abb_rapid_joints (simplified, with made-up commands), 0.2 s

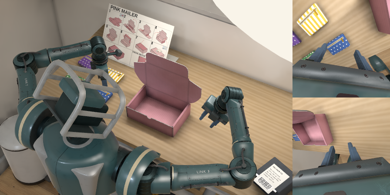R joints 87 60 -80 95 109 -84 35, 476 -248 911, -1 41 -91, 0 -91 -41, 40. L joints 90 51 -89 94 90 -91 -4, 493 268 864, 0 0 -100, -73 -68 0, 82. Torso joints 291. Base. Camera -612 -713 2340, 56 38 -74, 52 -85 -5
T_ROB_R: MoveAbsJ [87.2,59.9,-80.0,95.0,109.4,-84.1,34.9], v10, fine, tool0;
T_ROB_R: g_MoveTo 40.2;
T_ROB_L: MoveAbsJ [90.3,51.3,-89.3,94.3,90.3,-90.6,-4.1], v10, fine, tool0;
T_ROB_L: g_MoveTo 81.8;
Set_torso [290.7];
Set_base [0.0,0.0,0.0];

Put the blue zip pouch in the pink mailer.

T_ROB_R: MoveAbsJ [87.3,59.8,-80.1,95.1,109.0,-84.2,35.2], v10, fine, tool0;
T_ROB_L: MoveAbsJ [88.8,53.9,-88.6,94.9,89.5,-90.3,-31.5], v100, fine, tool0;
T_ROB_L: g_MoveTo 91.8;
Set_base [-0.2,-0.2,0.0];
